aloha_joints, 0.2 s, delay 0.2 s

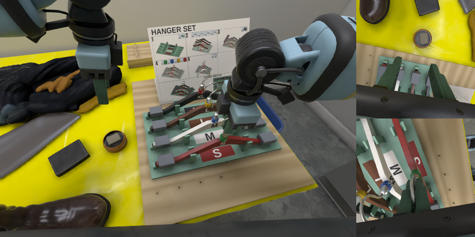R joints 125 39 -95 117 -85 87 166, 435 -146 180, -1 -1 -100, -100 -3 1, 4. L joints 140 30 -98 100 107 -103 -10, 479 160 285, -4 22 -98, 98 20 0, 48. Torso joints 389. Base. Head -2 52. Camera 196 -3 535, 61 -2 -79, -4 -100 0
[2.440, 0.519, -1.705, 1.747, 1.861, -1.790, -0.172, 0.44, 2.182, 0.683, -1.655, 2.047, -1.488, 1.527, 2.900, 0.03, 0.389, 0.000, 0.000, 0.000, -0.036, 0.909]

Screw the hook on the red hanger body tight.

[2.440, 0.519, -1.705, 1.746, 1.860, -1.790, -0.173, 0.44, 2.182, 0.683, -1.652, 2.046, -1.487, 1.530, 2.864, 0.46, 0.389, 0.000, 0.000, 0.000, -0.035, 0.909]
